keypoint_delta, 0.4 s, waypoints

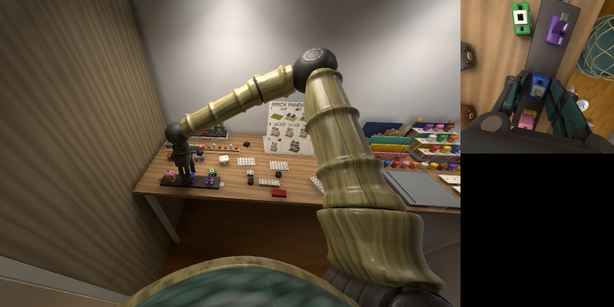R -199 555 483, 0 100 0, -8 0 -100, 44. Base. Head -16 41. Camera 1376, 0 66 75, 100 0 0

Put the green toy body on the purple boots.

R507447503503500520496500481 B500500500 E501500
